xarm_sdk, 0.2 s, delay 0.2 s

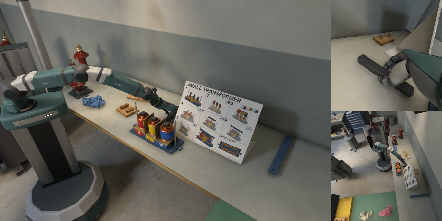R 305 761 19, -26 27 -93, 73 69 0, 22, tips 16 27 124, 22 66 126, 4 63 126. Base. Camera 1266 218 814, -73 38 -57, 49 87 -4
arm.set_servo_cartesian([304.5, 761.2, 19.1, 180.0, -22.2, 133.4])
arm.set_gripper_position(196)
arm.move_thumb(15.6, 27.2, 124.3)
arm.move_index(21.6, 65.7, 126.2)
arm.move_middle(4.2, 63.1, 125.5)
base.move(0.0, 0.0, 0.0)

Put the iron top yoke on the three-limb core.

arm.set_servo_cartesian([303.1, 760.9, 27.6, 180.1, -22.2, 133.3])
arm.set_gripper_position(29)
arm.move_thumb(17.6, 55.5, 115.3)
arm.move_index(19.8, 45.3, 119.0)
arm.move_middle(4.2, 55.3, 122.1)
